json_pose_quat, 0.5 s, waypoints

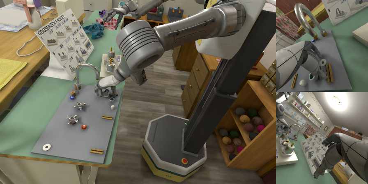R 698 -209 1031, 27 55 -79, 35 70 62, 104, tips 9 -10 133, 25 112 135, 6 113 135, -11 113 131. L 525 316 852, 0 0 -100, -91 -42 0, 19, tips 16 -26 122, 17 -76 123, 7 -47 80, -11 -44 72. Base. Camera 266 935 1479, 11 -75 -66, -96 -25 12
{"right": {"position": [0.698, -0.209, 1.031], "rotation": [0.074, 0.216, 0.920, 0.317], "gripper": 0.104, "thumb": [0.009, -0.010, 0.133], "index": [0.025, 0.112, 0.135], "middle": [0.006, 0.113, 0.135], "ring": [-0.011, 0.113, 0.131]}, "left": {"position": [0.525, 0.316, 0.852], "rotation": [0.000, -0.843, 0.538, -0.002], "gripper": 0.019, "thumb": [0.016, -0.026, 0.122], "index": [0.017, -0.076, 0.123], "middle": [0.007, -0.047, 0.080], "ring": [-0.011, -0.044, 0.072]}, "base": [0.000, 0.000, 0.000]}

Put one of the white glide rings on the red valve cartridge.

{"right": {"middle": [0.007, 0.113, 0.135]}, "left": {"position": [0.524, 0.316, 0.851], "rotation": [-0.002, -0.843, 0.538, 0.000], "gripper": 0.007, "thumb": [0.017, -0.035, 0.122], "index": [0.018, -0.068, 0.123], "middle": [0.007, -0.047, 0.081]}}
